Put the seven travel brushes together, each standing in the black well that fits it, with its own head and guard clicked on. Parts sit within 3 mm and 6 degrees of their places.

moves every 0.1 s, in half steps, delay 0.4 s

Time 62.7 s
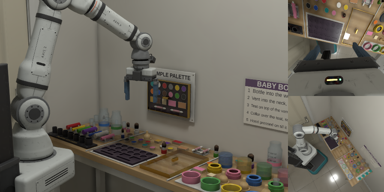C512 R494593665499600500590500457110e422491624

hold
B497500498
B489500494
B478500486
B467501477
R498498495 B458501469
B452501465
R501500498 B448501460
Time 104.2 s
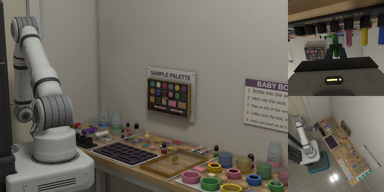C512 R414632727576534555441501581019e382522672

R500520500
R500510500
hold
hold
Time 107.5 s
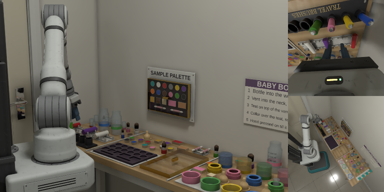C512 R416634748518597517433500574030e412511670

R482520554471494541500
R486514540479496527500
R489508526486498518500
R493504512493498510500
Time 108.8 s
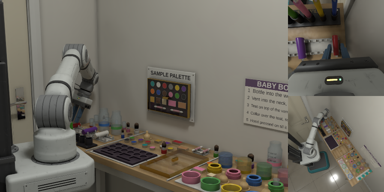C512 R409642769465590474429492569030e425551699

R500514500
hold
hold
R500500500501500498471
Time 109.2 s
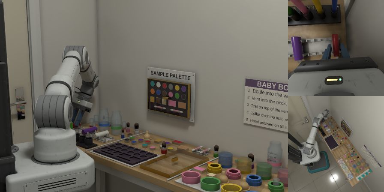C512 R409648769464590475429491569030e425554700

hold
hold
R500498500
hold
hold
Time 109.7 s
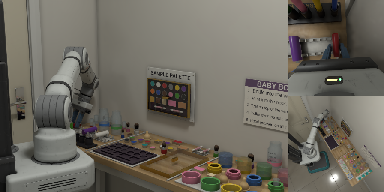C512 R409648769465590475428491569026e425554700

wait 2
R502488496503500499500
R506474492506500494500
R518466480516502483500
R526466468526502473500
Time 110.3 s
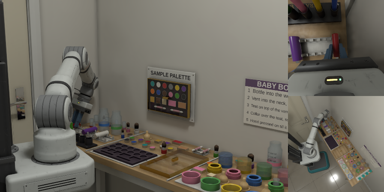C512 R409648769465590475428491569020e425554700

R535464455536502462500
R544464447541502454500
R545466440543504448500
R541470440542504450500
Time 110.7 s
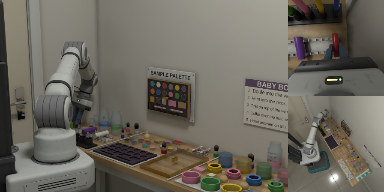C512 R411644767469593480428491569020e424546697

R532476449538502459500
R523484460530500469500
R521488466524502472500
R520488467523502474500
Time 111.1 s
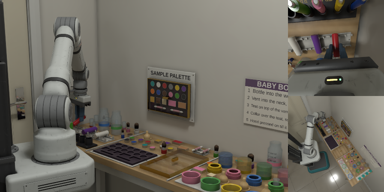C512 R420637755503599512428494569020e418516675

R518486466523502474500
R516488466523502474500
R516490466523502474500
R513490459527502471500
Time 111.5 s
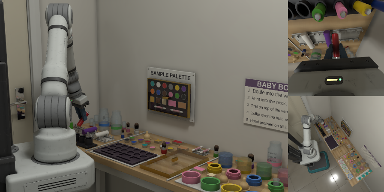C512 R425634748523593530427496568020e416509668

R504492441536502462500
R488494430540502458500
R468500428539502462500
R460504435529502470500
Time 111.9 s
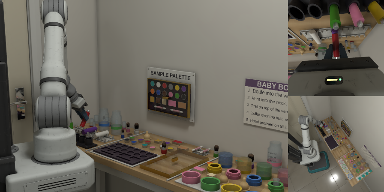C512 R429631740539581544427498568020e412506663

R465508452520502479500
R475506471511502488500
R489504487506502494500
hold
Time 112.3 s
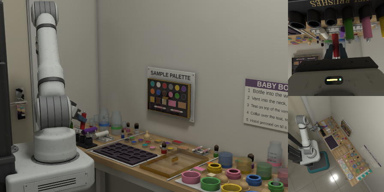C512 R427630727558555561427500569020e401509665

R500500500500500500500
hold
hold
hold
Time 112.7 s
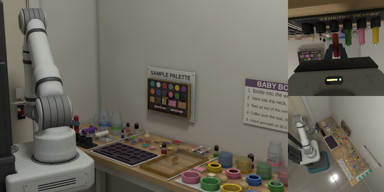C512 R421631720563542565428500569020e390515668

R500514500
R501528498499500502500
R500536500
R500534500
R500528500
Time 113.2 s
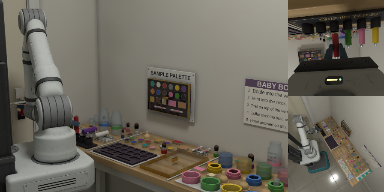C512 R421631720563542565428500569020e390515668

R500522500
hold
hold
hold
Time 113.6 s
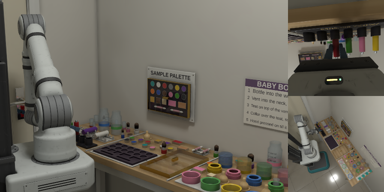C512 R421638720563542565428500569020e388520673

R500502500500500500510
hold
hold
hold
hold
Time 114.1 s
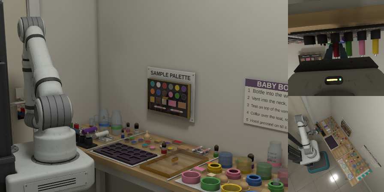C512 R421640720563542566428500569020e387523675

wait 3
R501478498
R501456498499500502500
R504434500494500506500
R512428504487500511500
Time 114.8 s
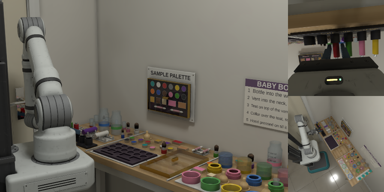C512 R421640720563542566428500569030e387523675

R522448510476500524500
R532476512464502533500
R541506517455502542500
R541520517453500545500
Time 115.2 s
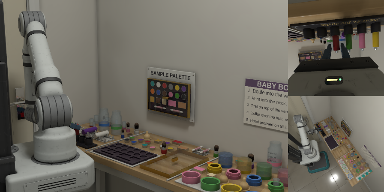C512 R421633720562544565428500569030e391515668

R533522515460498540500
R525518513471498530500
R519516510475500525500
R520516509476500524500
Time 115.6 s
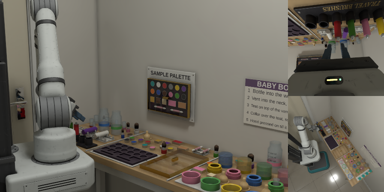C512 R427627722551569551429501570030e407501655

R522516510476500524500
R522516510475498525500
R520516509473498524500
R523518508472500526505
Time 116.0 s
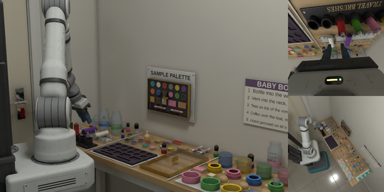C512 R433631725532589532428501570030e417500655

R528524511464500533500
R535528514457500543500
R534528516459500544500
R531524514464500538500
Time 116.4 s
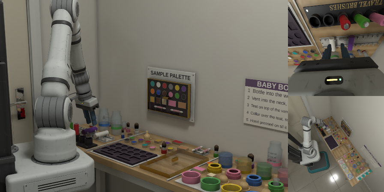C512 R438634727516597516428500570030e424504660

R520516509474500527500
R513510505483500518500
R506504501491500509500
hold
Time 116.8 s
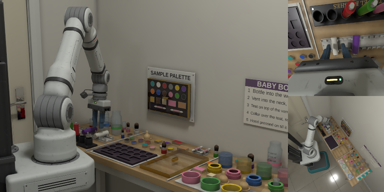C512 R445639730489599488429501570035e435515673

hold
hold
hold
R500516500501498498500
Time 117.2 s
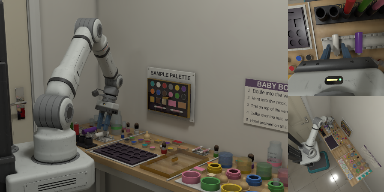C512 R448642731475594475429500570035e442524680

R500530500
R498536499
R500528500
R500516500
R500506500
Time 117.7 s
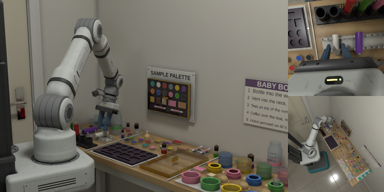C512 R448644731476594475428500569035e442526681

hold
R500498500500500500479
R500498500
hold
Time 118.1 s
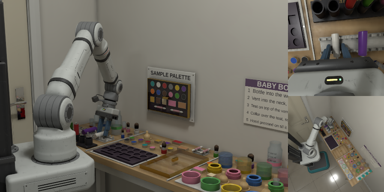C512 R448648731476594475428501569035e443528683

hold
hold
hold
hold
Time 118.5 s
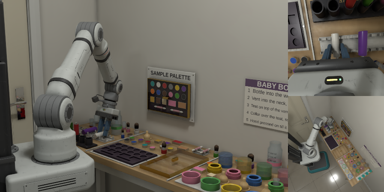C512 R448648731476594475428501569025e443528683

hold
R498484499502500496500
R499470497506500494500
R496464495516502483500
R493470492524504472500
R489472487532504461500
R488472484538506454500
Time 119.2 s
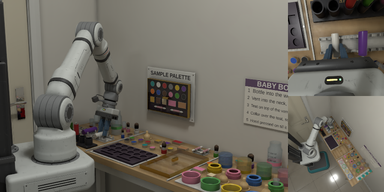C512 R448647731478594476428501569023e441525681

R485474485537504456500
R484478487531504462500
R486482488527504467500
R487484486526504468500
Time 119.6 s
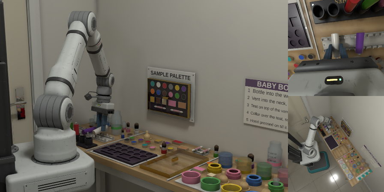C512 R447641730494599490430503571023e435515673

R487484486525504470500
R487484486527504471500
R487486486528504469500
R483484484530504464500
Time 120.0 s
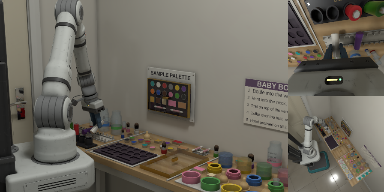C512 R444637727522597513433505574023e425506663

R478484482535506460500
R470486475540506455500
R464492470541506454500
R462498466539504457500
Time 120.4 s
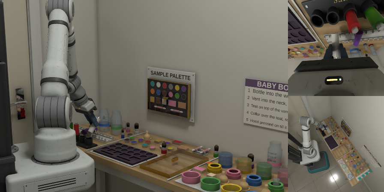C512 R441634723542586530436505576023e418503659

R465500468533504463500
R476502473523504474500
R484502483514502482500
R493502492507502490500
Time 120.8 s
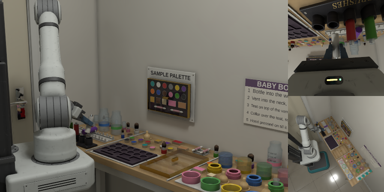C512 R434631717568555549440503580023e399511666

hold
hold
hold
hold
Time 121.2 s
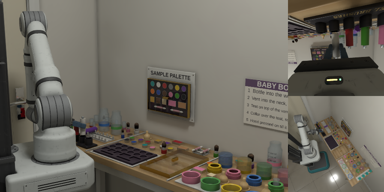C512 R429631713576535555441501581023e388519672

R500512500
R500526500501500503500
R500534500
R500534500
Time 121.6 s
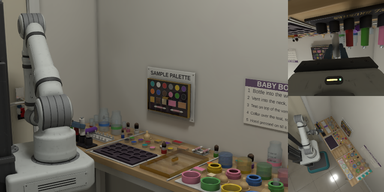C512 R429632713577534554442501581023e388519672

R501528498
R500520500
R500510500
hold
